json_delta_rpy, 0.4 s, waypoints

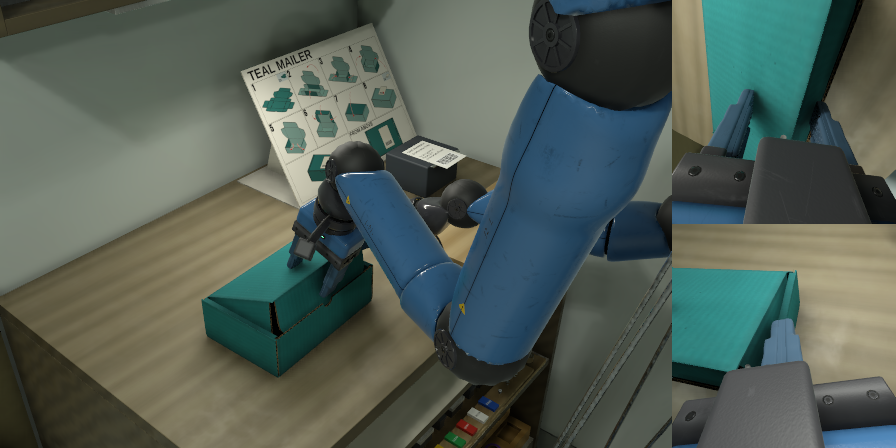R 561 -95 91, 81 28 -52, 32 -95 0, 0. L 531 30 113, 37 1 -93, -93 -3 -37, 59. Base. Camera -90 706 774, 55 -65 -53, -77 -64 -1

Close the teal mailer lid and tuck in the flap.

{"right": {"position": {"x": -0.5, "y": -0.4, "z": -13.5}, "rotation": {"roll": -0.8, "pitch": 1.7, "yaw": 0.0}}, "left": {"position": {"x": -0.8, "y": 0.0, "z": -5.3}, "rotation": {"roll": 0.1, "pitch": 0.5, "yaw": 0.0}, "grip": 0.61}, "base": {"forward": -0.1, "left": -0.1, "turn_left": 0.0}}
